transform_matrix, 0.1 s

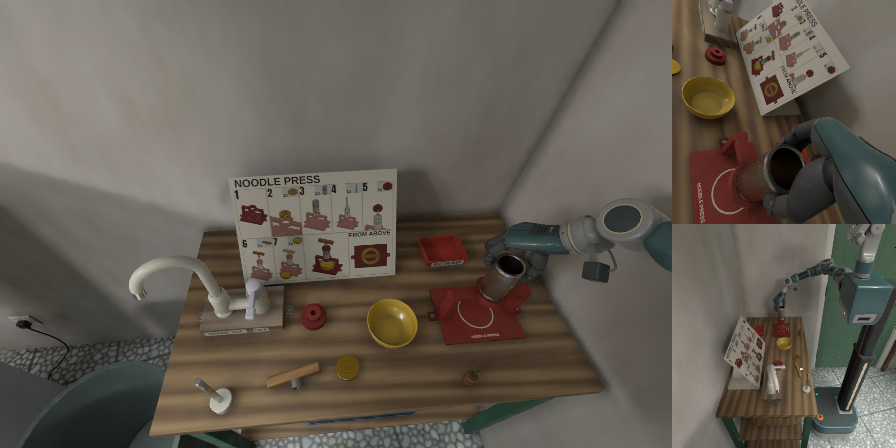R 458 -394 1002, -1 1 -100, 69 72 -1, 48, tips 14 13 124, 25 77 125, 6 75 125, -10 40 61, -21 40 55. Base. Camera 131 -12 1543, 66 -5 -75, -7 -100 0
matrix: -0.724 0.690 -0.014 0.458 0.690 0.724 0.006 -0.394 0.014 -0.006 -1.000 1.002; gripper: 0.048; thumb: 0.014 0.013 0.124; index: 0.025 0.077 0.125; middle: 0.006 0.075 0.125; ring: -0.010 0.040 0.061; little: -0.021 0.040 0.055
base: 0.000 0.000 0.000

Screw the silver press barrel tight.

matrix: -0.453 0.892 -0.012 0.456 0.892 0.453 0.011 -0.396 0.016 -0.006 -1.000 1.002; gripper: 0.033; thumb: 0.017 0.037 0.120; index: 0.023 0.063 0.123; middle: 0.006 0.063 0.122; ring: -0.010 0.041 0.058; little: -0.021 0.040 0.054
